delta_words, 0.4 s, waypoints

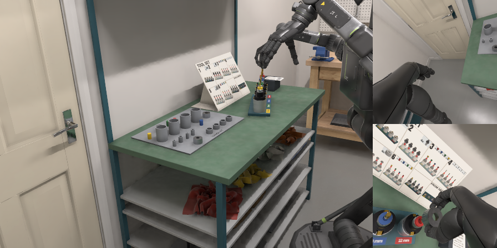R 438 442 2051, 0 100 0, -81 0 59, 35, tips 15 20 124, 24 69 125, 6 71 126, -10 42 56, -22 41 51. L 297 245 1137, 0 100 0, 99 0 14, 96, tips 15 12 123, 21 -106 124, 4 -106 125, -13 -107 122, -28 -104 102. Base. Camera 668, -2 37 93, 100 5 0

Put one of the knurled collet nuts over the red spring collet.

R left 1 down 12 away 1 ccw 1 close 15t501515497i499494499m499493497r500500501l501499501 L right 0 tipaway 0 B500500500
